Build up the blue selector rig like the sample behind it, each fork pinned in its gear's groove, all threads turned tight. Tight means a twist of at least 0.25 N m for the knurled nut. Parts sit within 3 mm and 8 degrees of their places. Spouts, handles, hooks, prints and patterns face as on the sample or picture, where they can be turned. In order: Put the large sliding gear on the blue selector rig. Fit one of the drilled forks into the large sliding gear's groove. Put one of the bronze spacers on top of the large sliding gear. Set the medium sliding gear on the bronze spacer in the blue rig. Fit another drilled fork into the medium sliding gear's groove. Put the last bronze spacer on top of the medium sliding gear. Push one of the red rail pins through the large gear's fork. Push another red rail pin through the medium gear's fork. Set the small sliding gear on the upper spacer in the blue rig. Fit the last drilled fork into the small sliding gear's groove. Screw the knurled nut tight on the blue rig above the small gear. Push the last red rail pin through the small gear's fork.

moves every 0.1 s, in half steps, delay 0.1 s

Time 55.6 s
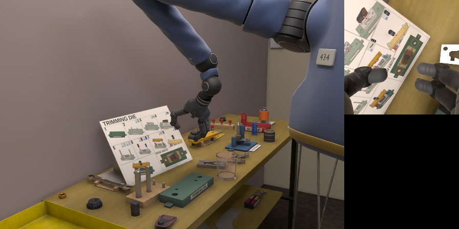C513 R508601619460580544584551483046t500465659i515534660m485534660e469446560

R494494489497498501500e551428566
R493494491e557434567
R493494491500498500500e564436576
R494496489e572444584
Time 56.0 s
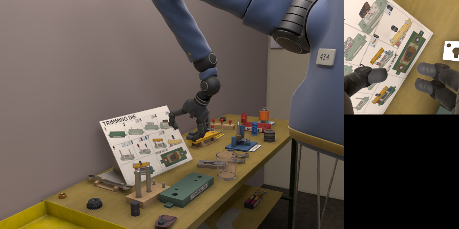C513 R506601617458581542584552484046t500465659i515534660m485534660e483430578

R494496489500498500500e576454590
R491496485499498502500e573466586
R492496488e554480563
R494496489e537490541
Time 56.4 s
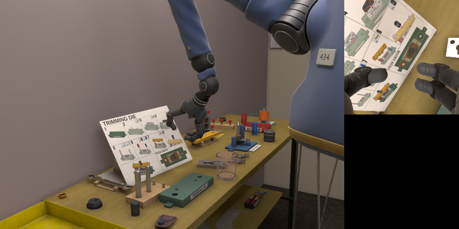C513 R504601615457580541584553485046t500465659i515534660m485534660e498422595

R490496487500498500500e532492537
R493496486e529496534
R494496489497498501500e522498526
R494496489e513500516
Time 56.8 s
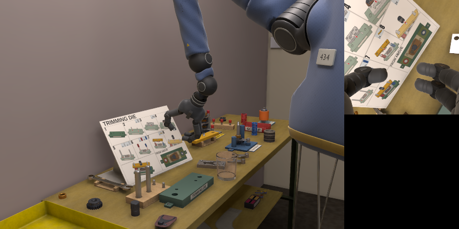C513 R501601613457581540584552485046t500465659i515534660m485534660e504420601

R494498489e508502512
R480496475499496502500
R449492440496490505500
R421492409493486506500e464496446
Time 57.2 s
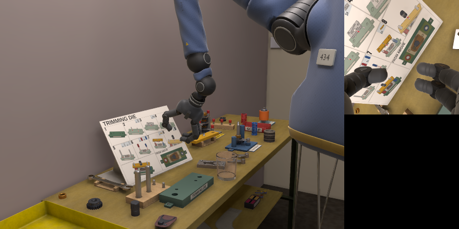C513 R497600608455581538583553487046t500465659i515534660m485534660e502420599

R409494395492486508500e459498442
R420494406493486506500e470500453
R443496433494490504500e483500473
R462498456494492504500e485500474
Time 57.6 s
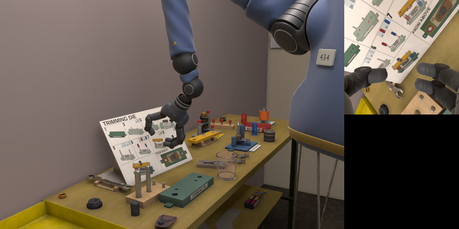C513 R479600588448580529582556492046t500465659i515534660m485534660e494419584

R471498466494494504500e464500429
R471498464497494503500e449502388
R467498458497494503500e451506383
R463500454497494503500e455512378
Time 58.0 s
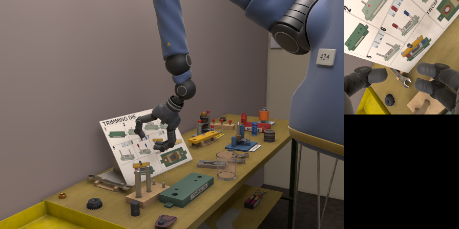C513 R471600580445580524581558494046t500465659i515534660m485534660e484419561

R457502452496492500500e461516369
R455504447496492500500e468520368
R450504443494492500500e475522371
R442508435492490494500e485518368
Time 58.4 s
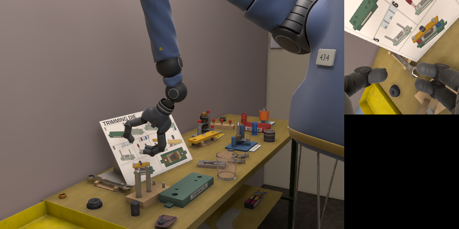C513 R461601569443580519581558497046t500465659i515534660m485534660e476422530

R434510425488490487500e498512374
R424518417487492475500e506510379
R415528411487492464500e508516391
R417538414489494459500e499544392
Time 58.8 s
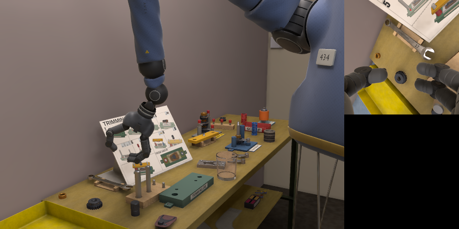C513 R445606553454588509589546497046t500465659i515534660m485534660e477425503

R426548426491496459500e487582380
R446554443494496467500e479606388
R467554460497496477500e480614407
R484540481498498488500e485590442
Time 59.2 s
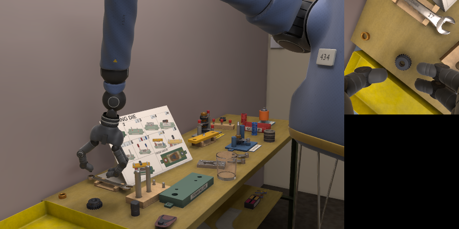C513 R431617538479598502598521498046t500465659i515534660m485534660e475443478

R497526492e489562469
R503510499e492536488
Re494520500
R503498499
